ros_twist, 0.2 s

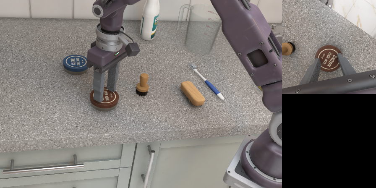R 555 -8 951, 0 0 -100, 0 100 0, 48. Camera 148 602 1526, 35 -71 -61, -84 -53 13

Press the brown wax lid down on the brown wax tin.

twist: {linear: {x: -0.001, y: 0.000, z: 0.122}, angular: {x: 0.00, y: 0.01, z: 0.00}}
gripper: {position: 0.088}
